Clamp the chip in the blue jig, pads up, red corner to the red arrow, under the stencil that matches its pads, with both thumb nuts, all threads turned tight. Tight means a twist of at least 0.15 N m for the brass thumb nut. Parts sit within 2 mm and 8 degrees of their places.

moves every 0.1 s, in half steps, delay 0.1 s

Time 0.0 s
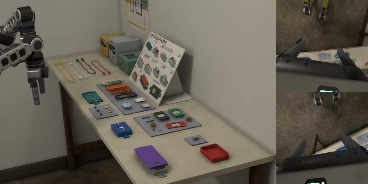C521 R399662662500600500499500600110e350626612 L379647727500600500498500600110e340626777

hold
B503500499
B510500496
B520500492
B531500488
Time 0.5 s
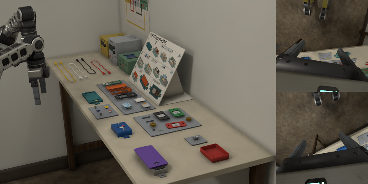C521 R401662661500600500500500600110e351626612 L381647726500600500499500600110e342626777

B541499485
B549499482
B555499479
B561499477
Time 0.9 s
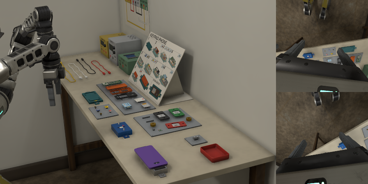C521 R418662656500600500505500600110e364626610 L401647722500600500504500600110e362626775

B565499476
B568498475
B569498474
R500500498 L500500498 B569498474
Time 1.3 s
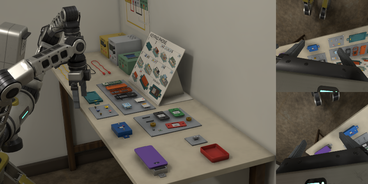C521 R443662647500600500512500599110e386626605 L432647714500600500511500599110e395626770

B566499474
B562499476
B557499478
B551499481
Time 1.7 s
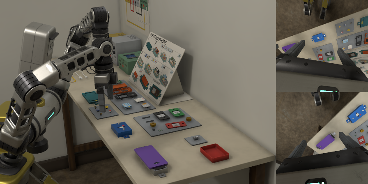C521 R468662636500600500519500598110e407626598 L461647704500600500519500598110e430626762

B544499484
B535499487
B525500490
B514500494
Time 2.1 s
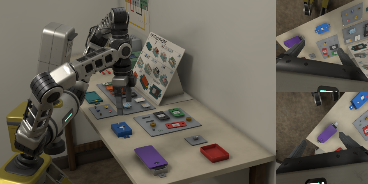C521 R483662628500600500524500597110e422626593 L479647696500600500523500597110e453626755

hold
hold
hold
R500500502
